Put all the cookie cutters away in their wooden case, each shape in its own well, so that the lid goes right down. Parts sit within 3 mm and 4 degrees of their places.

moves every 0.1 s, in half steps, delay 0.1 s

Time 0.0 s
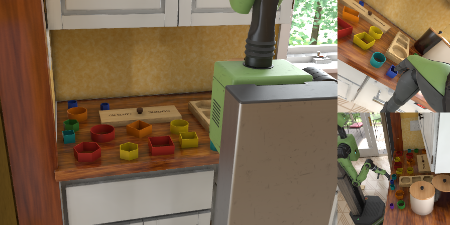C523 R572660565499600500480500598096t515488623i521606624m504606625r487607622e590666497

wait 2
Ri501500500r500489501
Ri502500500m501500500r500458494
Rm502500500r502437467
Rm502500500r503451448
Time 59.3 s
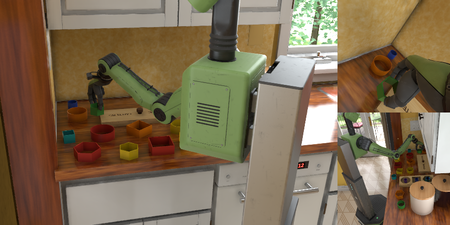C523 R432654632499600500449500586050t515512625i524575626m507578625r490542556e503634575

R582498552500534498500
R580498550500536500500
R577500548500536500500
R575500547500534500500
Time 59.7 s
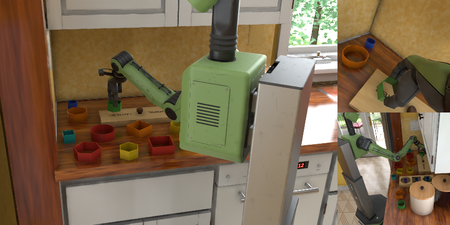C523 R449654642500600500472500596050t515512625i524575626m507578625r490543556e512635582

R571500545500534498500
R560500536500528498500
R543500526500520500500
R524500514500510500500
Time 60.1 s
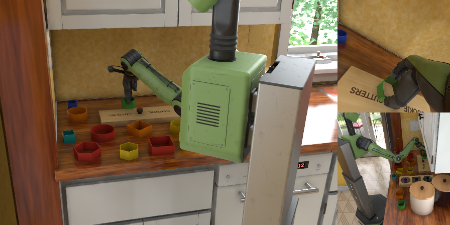C523 R462654650500600500493500600050t515512625i524575626m507578625r490543556e520633587

hold
hold
R500498498500500500500
B500500499
B500500492
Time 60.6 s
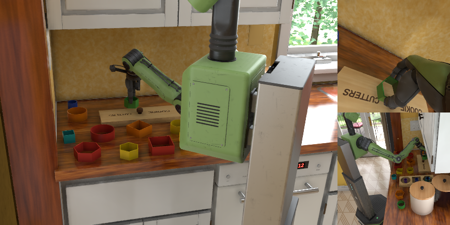C523 R463654651500600500496500600050t515512625i524575626m507578625r490543556e522633588

R500500500 B500500478
R502500502 B500500460
R504500502 B500500446
R504500502 B500500435
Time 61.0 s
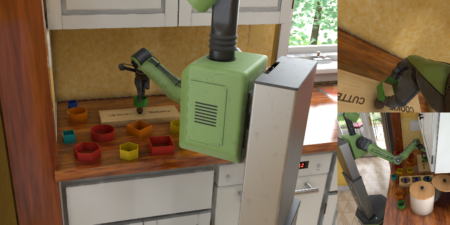C523 R477654657500600500504500600050t515512625i524575626m507578625r490543556e528633589

R502500500 B500500428
B500500425
B500500426
R500500500500500500500t502513499 B500500431
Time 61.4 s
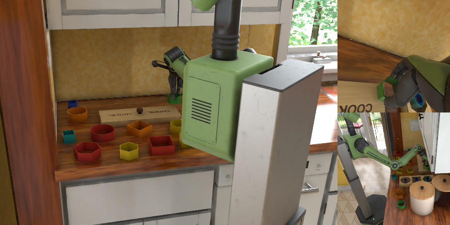C523 R515654667500600500524500597050t515512625i524575626m507578625r490543556e550633590

B500500439
R500498498 B500500452
R498498498 B500500466
R496498498 B500500483
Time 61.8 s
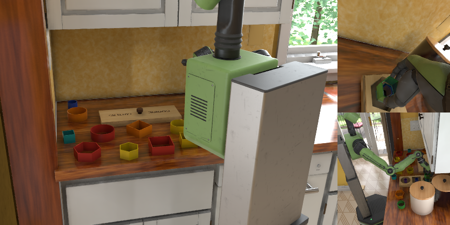C523 R546654670500600500540500592050t516512625i524575626m507577625r490543556e570633587

hold
R496500498
Rt500513499
hold
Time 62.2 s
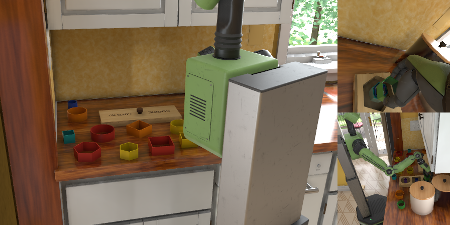C523 R549654670500600500541500591050t516511625i524575626m507577625r490543556e573633587

hold
R488502503502490498500
R477506506502484496500
R478510504502486498500
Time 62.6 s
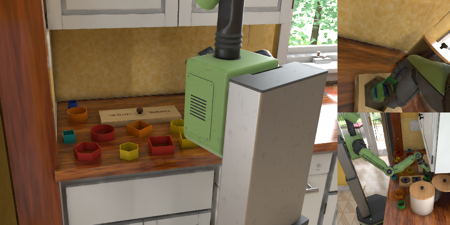C523 R547655670501600500537499593050t516512625i524575626m507577625r490543556e572633586

R490512503
R496516500
R500520500
R500522500
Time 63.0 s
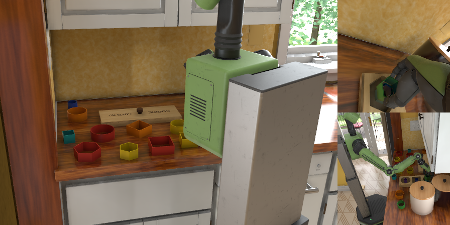C523 R545657671501600501533499594050t516512625i524575626m507577625r490543556e571634586

R498522500500500500500
R498522498
R500522498t499513499
R500518500
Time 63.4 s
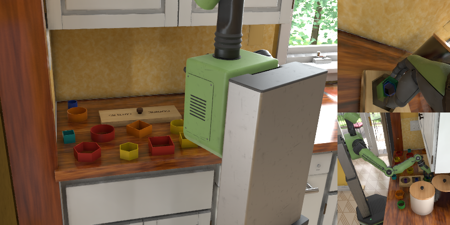C523 R545662671501600501533499594050t516512625i524575626m507577625r490543556e571636585

R500512500
R498504500500500500500
hold
hold
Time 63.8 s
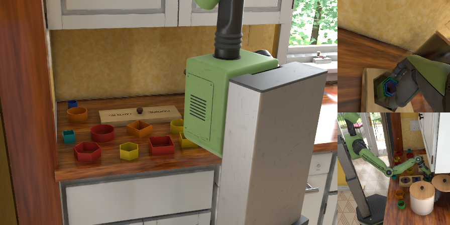C523 R545664671501600500533499594050t515511625i524575626m507577625r490543556e572637584

R500500500
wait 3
R502500500
hold
hold
Rt501513499
hold
R500500500500504502500
R500498500500508504500
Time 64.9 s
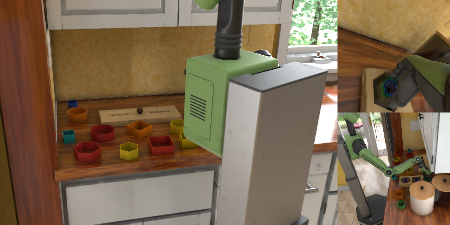C523 R546664671501600501533499594050t515511625i524575626m507577625r490543556e572637584

R500498500500508504500
hold
R500502500
hold
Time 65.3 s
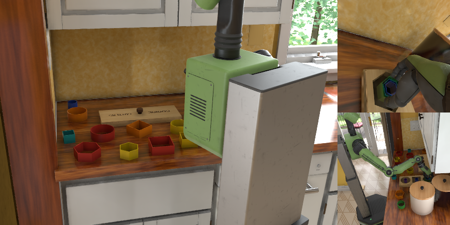C523 R546664671498600501537500593050t515511625i524575626m507577625r490543556e571636584

hold
hold
Rt501510499i499495499m500495499
Rt500503500i500498500m500498500
Rt500499500i500501500m500501500
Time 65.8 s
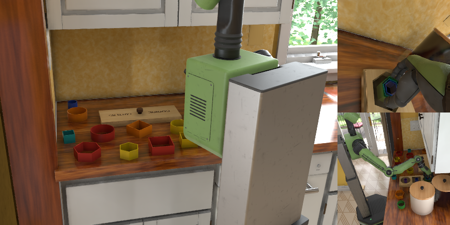C523 R546665671498600501537500593050t515511625i524575626m507577625r490543556e572636584

Rt500498500i500502500m500502500
Rt500497500i500504500m500504500
Rt500496500i500504500m500504500
Rt500495500i500510500m500507500r500498504
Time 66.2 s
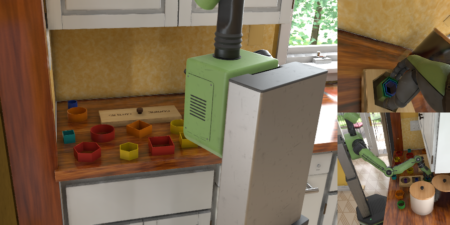C523 R546665671498600501537500593057t515508625i524579626m507581625r490543556e572636584

Rt500498500m500506500r500499505
Rr500500506
Rt500501500r500499506
R498498500
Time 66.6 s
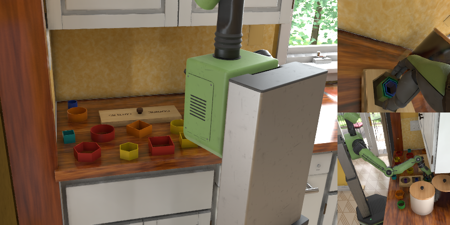C523 R546665671498600501537500593067t515505625i524587626m507587625r490542562e572636584

R498490500r500499503
R500482500
R500472500500502500500
R498466496r500500501
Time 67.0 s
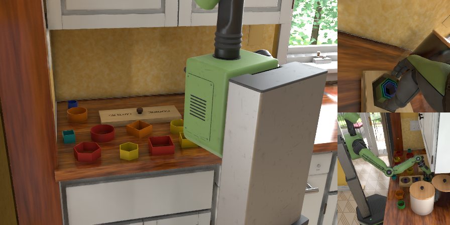C523 R546662671498600501537500593067t515506625i524588626m507587625r490540565e571636584

R486464485500498500500
R471468471500490498500
R451478453498482498500
R440488442498476498500
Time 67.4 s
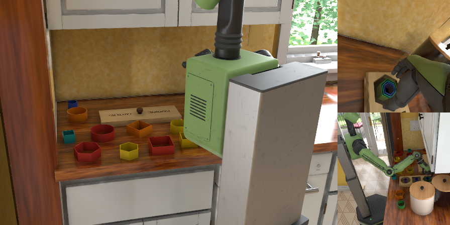C523 R542655667499600501533500594067t515506625i524588626m507587625r490540566e570635585

R444496447500476498500
R458500460500480498500
R476500480
R489500493
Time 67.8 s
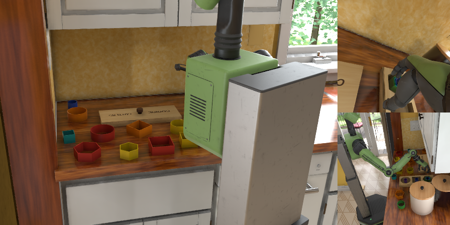C523 R532654657500600500519500598067t515506625i524588626m507587625r490540566e568640581

R498498500500500500500
R498500500
hold
B496500506
B490500516
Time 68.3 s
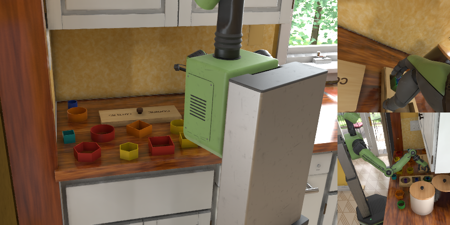C523 R531654657500600500518500598067t515506625i524588626m507587625r490540566e567641580

B483500529
R500496496 B476499541
R500496496500500500500 B469499552
R498498498 B463498561
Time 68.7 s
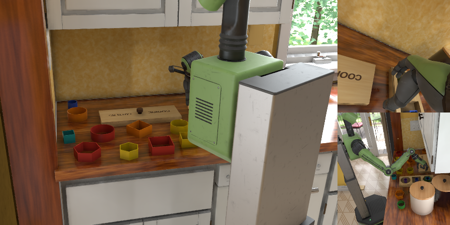C523 R522655651500600500511500599067t515506625i524588626m507587625r490540566e563641577

B459497568
B455497576
B452497578
R500500498 B450496581
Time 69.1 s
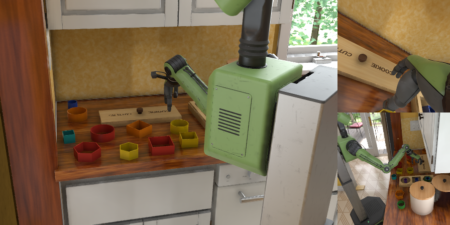C523 R501654632500600500492500600067t515506625i524588626m507587625r490540566e555640567

R502500498500498500500 B450496583
R500500498 B451496581
B453496577
B456497573
